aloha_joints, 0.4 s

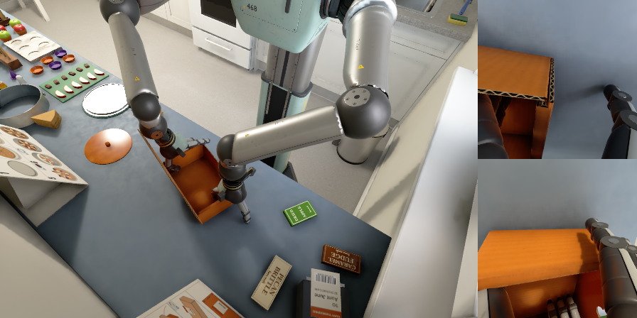R joints 82 15 -114 76 -67 15 -21, 481 -78 905, -29 8 -95, -95 11 30, 101, tips 0 -41 145, 23 44 156, 0 78 143, -23 103 129. L joints 82 27 -116 88 -61 -7 49, 513 164 880, 1 2 -100, 21 98 2, 119, tips 0 69 145, 23 -68 147, 0 -67 146, -23 -68 146. Torso joints 879. Base. Camera 817 382 1672, -48 -32 -81, -59 81 3
[1.432, 0.469, -2.033, 1.541, -1.056, -0.127, 0.860, 0.94, 0.000, 0.069, 0.145, 0.023, -0.068, 0.147, 0.000, -0.067, 0.146, -0.023, -0.068, 0.146, 1.433, 0.267, -1.988, 1.328, -1.168, 0.268, -0.374, 0.80, 0.000, -0.041, 0.145, 0.023, 0.044, 0.156, 0.000, 0.078, 0.143, -0.023, 0.103, 0.129, 0.879, 0.000, 0.000, 0.000]

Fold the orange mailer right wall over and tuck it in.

[1.419, 0.427, -2.057, 1.523, -1.083, -0.163, 0.885, 0.82, 0.000, 0.069, 0.145, 0.023, -0.061, 0.149, 0.000, -0.063, 0.147, -0.023, -0.060, 0.148, 1.441, 0.286, -1.979, 1.373, -1.168, 0.219, -0.318, 0.72, 0.000, -0.043, 0.145, 0.023, 0.013, 0.154, 0.000, 0.075, 0.147, -0.023, 0.102, 0.128, 0.878, 0.000, 0.000, 0.000]
